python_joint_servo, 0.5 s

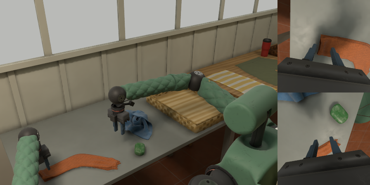R joints 101 9 -86 95 101 -94 -17, 671 212 132, 0 0 -100, -97 -24 0, 38. L joints 106 75 -103 94 99 -89 23, 739 611 37, 1 -10 -99, 7 -99 11, 47. Torso joints 443. Base. Camera -306 798 932, 72 -53 -46, -60 -80 -2
right.servo_j([1.765, 0.153, -1.499, 1.658, 1.766, -1.646, -0.298])
right.gripper.move(0.038)
left.servo_j([1.848, 1.303, -1.797, 1.640, 1.735, -1.558, 0.399])
left.gripper.move(0.047)
torso.move(0.443)
base.move(0.000, 0.000, 0.000)

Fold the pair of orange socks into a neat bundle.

right.servo_j([1.727, 0.210, -1.473, 1.591, 1.727, -1.692, -1.168])
right.gripper.move(0.037)
left.servo_j([1.821, 1.302, -1.809, 1.652, 1.727, -1.521, 0.407])
left.gripper.move(0.024)
torso.move(0.444)
